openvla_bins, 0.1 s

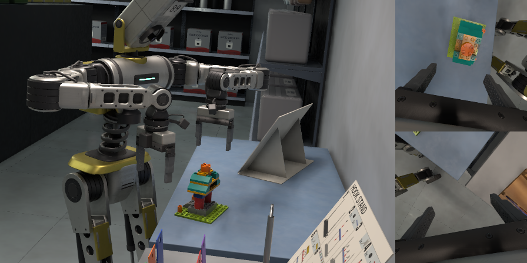R -120 111 1477, -7 97 24, 69 22 -69, 110. L 51 42 1762, -6 97 23, -92 -15 37, 94. Base. Camera 675, 7 -97 -23

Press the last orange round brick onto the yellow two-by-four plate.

128 128 128 128 128 128 255 138 110 139 128 128 128 255 128 128 128
